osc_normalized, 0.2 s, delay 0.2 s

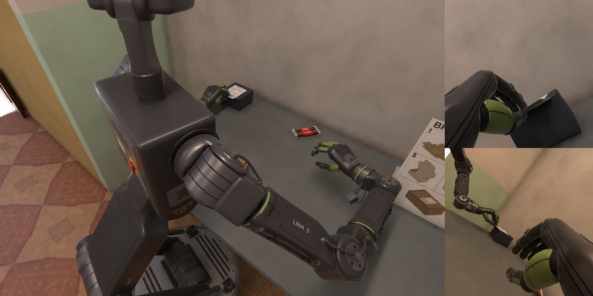R 487 -174 120, 2 74 -67, 4 67 74, 22, tips 15 28 125, 21 65 126, 4 65 125, -12 66 122, -27 68 109. L 494 368 80, 84 19 -51, -49 -13 -86, 0, tips 16 -45 123, 21 -58 125, 4 -59 125, -13 -58 121, -28 -56 109. Base. Camera -130 -484 759, 41 59 -70, 82 -58 0

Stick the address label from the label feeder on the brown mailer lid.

[-0.003, -0.001, 0.001, 0.000, 0.000, 0.000, 0.54, 0.000, 0.000, 0.000, 0.000, 0.000, 0.000, 0.000, 0.000, 0.000, 0.000, 0.000, 0.000, 0.000, 0.000, 0.000, -0.053, -0.016, 0.102, 0.000, 0.000, 0.000, 1.00, 0.000, 0.000, 0.000, 0.000, 0.000, 0.000, 0.000, 0.000, 0.000, 0.000, 0.000, 0.000, 0.000, 0.000, 0.000, 0.000, 0.000, 0.000]
